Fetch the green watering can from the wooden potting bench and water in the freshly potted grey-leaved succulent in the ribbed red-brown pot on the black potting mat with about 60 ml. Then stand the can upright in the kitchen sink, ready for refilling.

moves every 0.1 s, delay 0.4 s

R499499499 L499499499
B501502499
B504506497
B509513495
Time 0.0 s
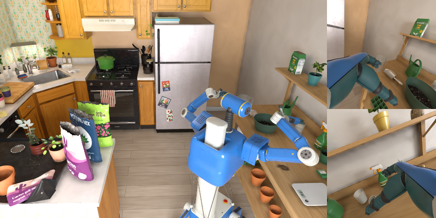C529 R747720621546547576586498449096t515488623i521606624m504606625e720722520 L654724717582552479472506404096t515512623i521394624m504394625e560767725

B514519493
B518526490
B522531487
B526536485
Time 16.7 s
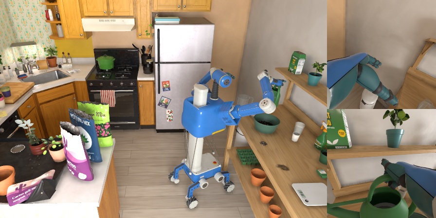C529 R761700733543574551584487448000t554600578i522547582m505544559e706705648 L688724835572553454443506418096t515512623i521394624m504394625e602767872

R486486520501481501500i500498495m500502496
R486485520500480501500i500499495
R486486520500480500500i500499495
R486486519500482500500i500499495e503496506
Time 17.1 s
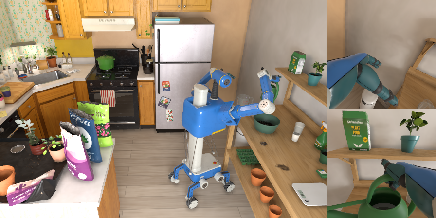C529 R753695740526575561596487475000t554600578i522545578m505543556e704705646 L688724835572553454443506418096t515512623i521394624m504394625e602767872

R487487517501483501500i501499495
R489488514500486501500i501499495
R491491511500488501500i500499495
R494493507500493500500i500499495
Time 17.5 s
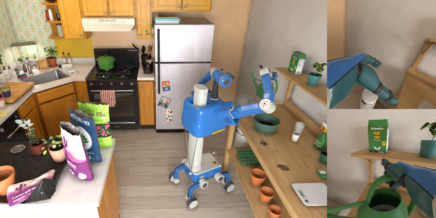C529 R747690749508575566599488502000t554600578i521543576m505542554e705705648 L688724835572553454443506418096t515512623i521394624m504394625e602767872

R497495502500497500500i500499495
Ri500499495
hold
R498498498i500499495
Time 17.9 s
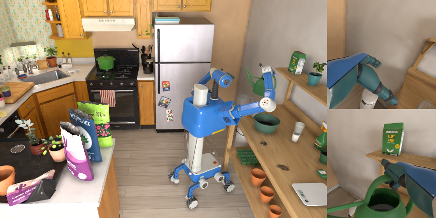C529 R742687755494575566597488522000t554600578i522542574m505542554e707704651 L688724835572553454443506418096t515512623i521394624m504394625e602767872

Rt511489506m501502496
Rt508491505
R498497499500500501500t510490504
Rt521480506
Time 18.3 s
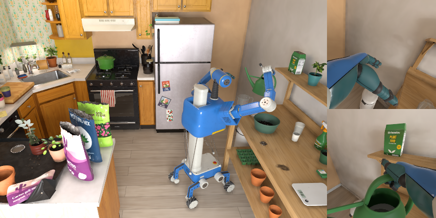C529 R742686755494575566597488523000t554600578i522541573m505542554e708704651 L688724835572553454443506418096t515512623i521394624m504394625e602767872

Rt526474506
Rt524472505
Rt520468503
Rt515468501
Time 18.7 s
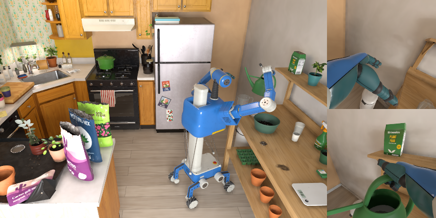C529 R742686755494574566597488523000t564590583i522540572m505541552e707704651 L688724835572553454443506418096t515512623i521394624m504394625e602767872

Rt510469501
Rt502469504m500503498
Rt498470504
hold
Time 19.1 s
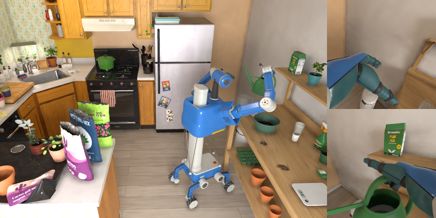C529 R742686755494574566597488523000t594555590i522540572m505541552e708704651 L688724835572553454443506418096t515512623i521394624m504394625e602767872

hold
hold
hold
R499498498
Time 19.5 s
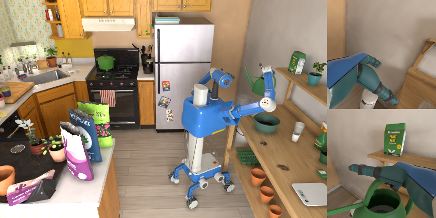C529 R742686755494574566597488523009t598517594i521540572m504541552e708704651 L688724835572553454443506418096t515512623i521394624m504394625e602767872

R499499498
hold
hold
R498497499
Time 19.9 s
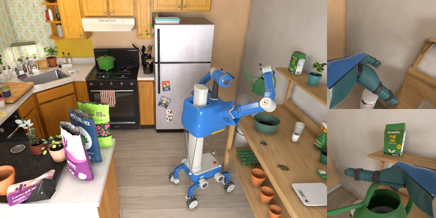C529 R742686755494574566597488523016t598510594i521540572m504541552e707704651 L688724835572553454443506418096t515512623i521394624m504394625e602767872

hold
Rt490494507
Rt486500511
Rt484515514
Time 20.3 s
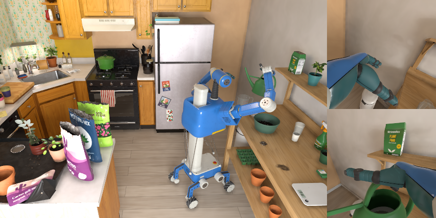C529 R742687755494574566597488523016t598510594i521540572m504541552e707704651 L688724835572553454443506418096t515512623i521394624m504394625e602767872

Rt482525513
Rt480529509
Rt478531503
Rt477531497
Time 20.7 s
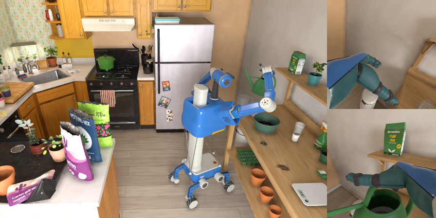C529 R742687755494574566597488523018t587508602i521540572m504541552e707704651 L688724835572553454443506418096t515512623i521394624m504394625e602767872

Rt475529494
Rt474527492
Rt475525491
Rt478522493
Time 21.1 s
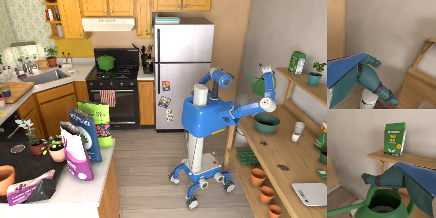C529 R742687755493574566597488523000t566540613i521540573m504541552e707704651 L688724835572553454443506418096t515512623i521394624m504394625e602767872

hold
hold
R498497499499500500500
B497502497
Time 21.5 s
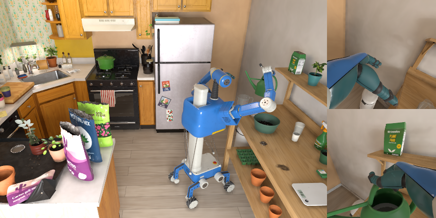C529 R742687755493574567597488523000t555555609i520542577m504541552e707704651 L688724835572553454443506418096t515512623i521394624m504394625e602767872

B491504491
B486507486
B481509482
B476512476
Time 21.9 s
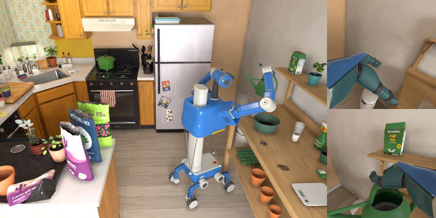C529 R742687755493575566597488523000t554557608i520542578m504542552e708704651 L688724835571553454443506418096t515512623i521394624m504394625e602767872

B471514471
B467516467
B462519462
B458522457
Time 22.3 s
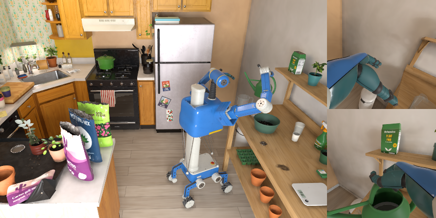C529 R736687749496575567598488518000t554557608i520542578m504542552e698704647 L685724831569553451439506421096t515512623i521394624m504394625e601767872

B454523454
B450525450
B448527447
B444530444
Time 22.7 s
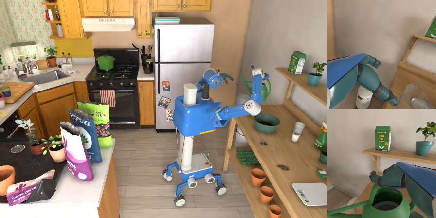C529 R720687735504574567599489508000t554557608i520542578m504542552e673704639 L679724823563553444431506428096t515512623i521394624m504394625e599767873

B441531441
B439532438
B439532437
B437534436
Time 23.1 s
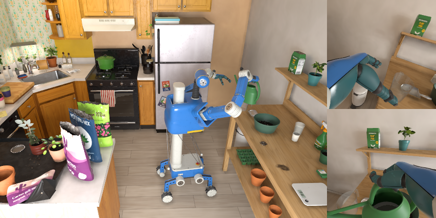C529 R694687720514574565599488492000t554558608i520542578m504542552e634704632 L667724812554553434421506439096t515512623i521394624m504394625e596767874

B436534435
B436534435
B436534434
B436534435
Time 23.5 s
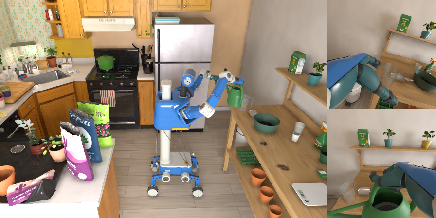C529 R659687706526574561596488474000t554558608i520542578m504542552e585704632 L650724802541553425411506456096t515512623i521394624m504394625e592767876

B436534435
B438534436
B439533438
B440531440
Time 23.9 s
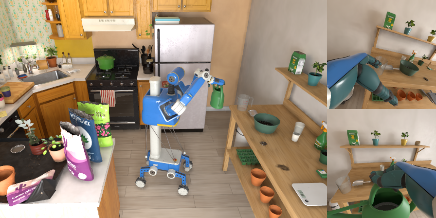C529 R620687700538574555588488455000t554558608i520542578m504542552e533704641 L631724796525553419403506474096t515512623i521394624m504394625e589767880

B443530442
B446529444
B449526448
B451525451
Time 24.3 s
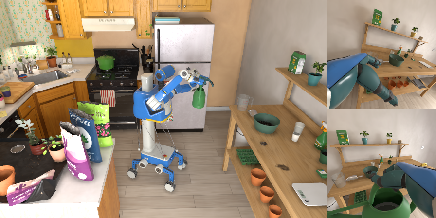C529 R583687701548575547578488439000t554558608i520542578m504542552e486704660 L612724793509553415400506493096t515512623i521394624m504394625e587767883

B455523455
B460521459
B464518464
B467516468
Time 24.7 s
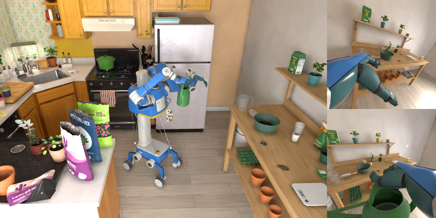C529 R552687707555575538567488427000t554558608i520542578m504542552e448704684 L595724793494553415401506510096t515512623i521394624m504394625e586767887

B472513472
B478511477
B483508483
B487506488
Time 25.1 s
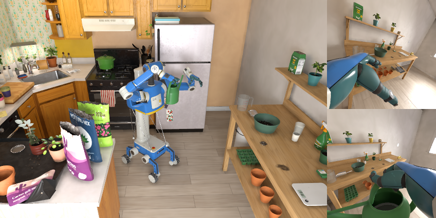C529 R530687716559575531558488419000t554558608i520542578m504542552e423704706 L584724796484553416403506522096t515512623i521394624m504394625e585767889

B493503493
hold
B501495495
B501488489
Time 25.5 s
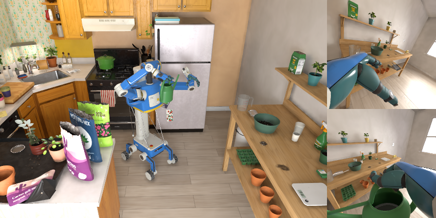C529 R519687721561575527552488416000t554558608i520542578m504542552e410704720 L577724798479552417404506528096t515512623i521394624m504394625e585767891

B501481482
B501475475
B501469469
B500463463
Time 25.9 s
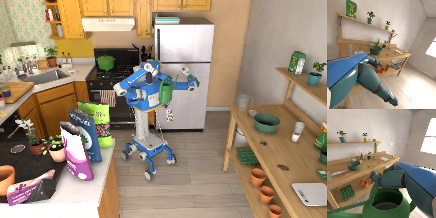C529 R517687721561575526551488415000t553559607i520542578m504542552e407704722 L576725796477552418405506530096t515512623i521394624m504394625e585767890

B500457456
B500451450
B500447446
B499442441
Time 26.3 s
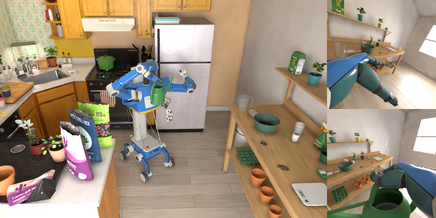C529 R497687707563575521543488411000t553559607i520542578m504542552e390704719 L563725778471552420408506538096t515512623i521394624m504394625e581766873

B499438437
B499435434
B499432431
B499430429
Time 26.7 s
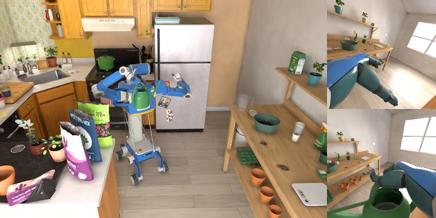C529 R461687688566575511529488405000t553559607i520542578m504542552e358704716 L537725747459552426414506552096t515512623i521394624m504394625e569766840

Rt495514492 B499429428
Rt497515491 B498429427
Rt497514492 B498428426
Rt496509496 B499428427
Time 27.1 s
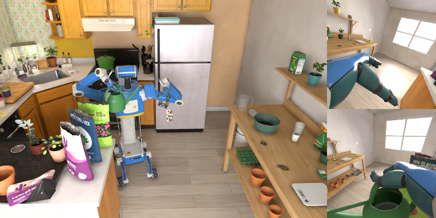C529 R408687671566575498509488401000t553560607i520542578m504542552e314704719 L494725714444553436427506568096t515512623i521394624m504394625e546766799

Rt493508498 B499429429
Rt490509497 B498430429
B498433431
B499437435
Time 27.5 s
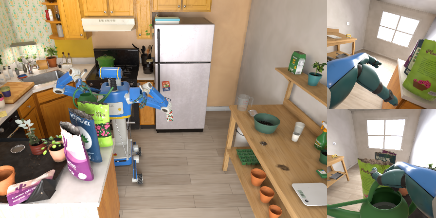C529 R347687666564575483487488402000t558565602i521543577m505542551e267704733 L441724688432553450444506582096t515512623i521394624m504394625e511767760

B500440439
Rt491510496 B500443443
Rt487512495 B500447447
Rt485513494 B500453452
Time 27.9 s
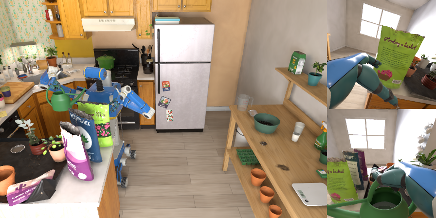C529 R289687673559575469466488407000t557566601i521543577m505542551e226704756 L386724675423553465462506593096t515512623i521394624m504394625e469767731

Rt484512495 B500458457
Rt485511496 B500465463
B500470469
B500476476
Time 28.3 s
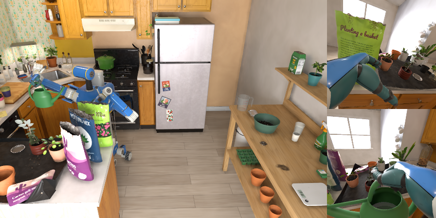C529 R246687688553575460451488414000t556568600i521543578m505542551e196704781 L341724673418553479479506598096t515512623i521394624m504394625e432767713

B501483483
B501490489
hold
hold
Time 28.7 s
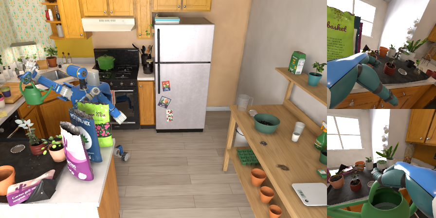C529 R220687701549574454442488419000t555567601i520543578m504542551e180704800 L313724677416553488489506599096t515512623i521394624m504394625e405767706

hold
hold
hold
R498498502 L499498502
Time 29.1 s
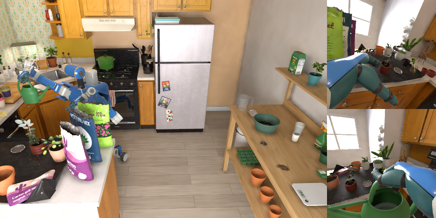C529 R214687705547575453440488421000t555567601i520543579m504542551e175704806 L306724678416553490492506599096t515512623i521394624m504394625e397767704

R499503497501503501500
R499510491501506503500
R498517485501508504500
R496522481501510504500
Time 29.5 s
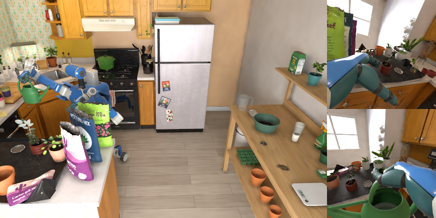C529 R215687704547575453440488421000t555567601i520543579m504542551e175704807 L307724677415552490492506599096t515512623i521394624m504394625e397767704

R494526478501512505500
R494528476501513506500
R494529475501514506500
R495529475501514506500
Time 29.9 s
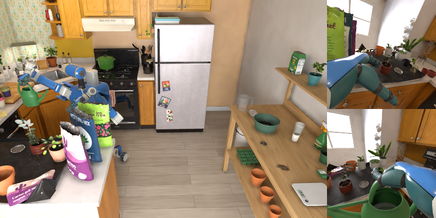C529 R213693699540577450434487426000t555567601i520543579m504542551e175704805 L308724677416553490492506599096t515512623i521394624m504394625e397767704

R495529475501513506500
R495529476501513506500e508497473
R495529476501514506500e511496469
R499526475502514506500e513497465
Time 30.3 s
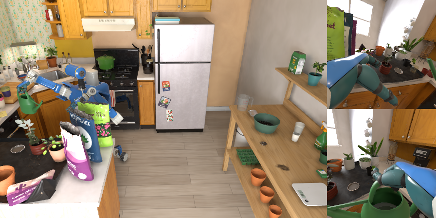C529 R210706688524580445422482440000t555567601i520543579m504542551e176703797 L307724677416553490492506599096t515512623i521394624m504394625e397767704

R508522476503513506500e519496459
R518517477504513506500e526494456
R527512479505512505500e534492454
R532507481506511505500
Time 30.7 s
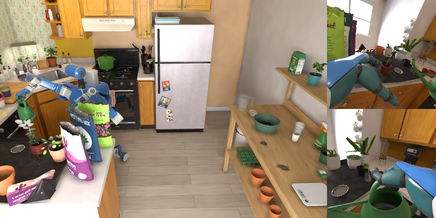C529 R207720676506582442413476456000t555568601i520543579m504542551e179702786 L307724677416553490492506599096t515512623i521394624m504394625e397767704

R530504485506510504500
R524502489504508503500
R517501493503506503500
R513500495503504502500
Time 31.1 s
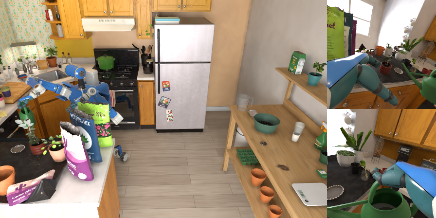C529 R214728666490585448409471471000t555568601i520543579m504542551e190700768 L307725677416553490492506599096t515512623i521394624m504394625e397767704

R511499496503503502500
R510499496503503501500
R507498498502502501500
R503498501
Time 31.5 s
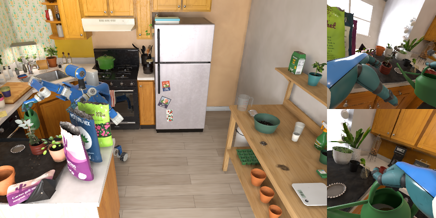C529 R224730661481587454407468479000t555568601i520543579m504542551e203699755 L308725677415552490492506599096t515512623i521394624m504394625e397767704

hold
hold
hold
hold
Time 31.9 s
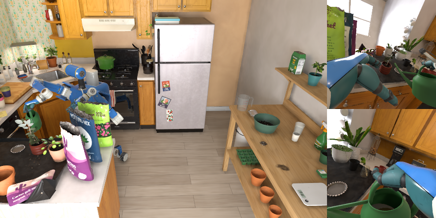C529 R227731659478587457407467482000t555568600i520543579m504542551e209699751 L308725677415552490492506599096t515512623i521394624m504394625e397767704

hold
R499496503
hold
hold
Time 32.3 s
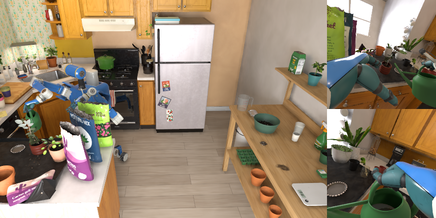C529 R227731659478587456407467482000t555568600i520543579m504542551e209699751 L308724677415553490492506599096t515512623i521394624m504394625e397767704

hold
R503495496503500501500
R505494491504501502500
R508494488505501503500
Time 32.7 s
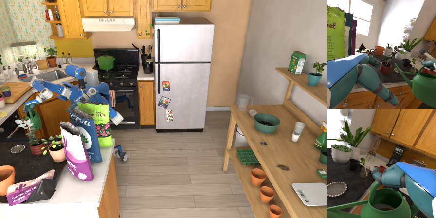C529 R227731659478587456407467482000t555568600i520543579m504542551e209699751 L308724677415552490492506599096t515512623i521394624m504394625e397767704

R508493487505500504500
R507493488505500504500
R506492489504501503500
R505491491505500503500
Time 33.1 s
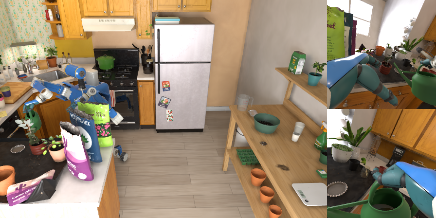C529 R228730656476588460408466481000t555568600i520543579m504542551e212699749 L308724677415553490492506599096t515512623i521394624m504394625e397767704

R505490493505500503500
R504490496505500503500
R503490498505500503500
R502490500504500503500
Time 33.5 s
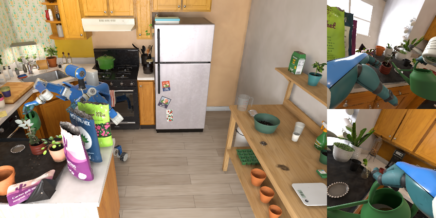C529 R231729650472589465409463480000t555568600i520543579m504542551e221701744 L308724677415552490492506599096t515512623i521394624m504394625e397767704

R501491500504500502500
R501491500503500502500
R501492501503500502500
R501493501503500502500
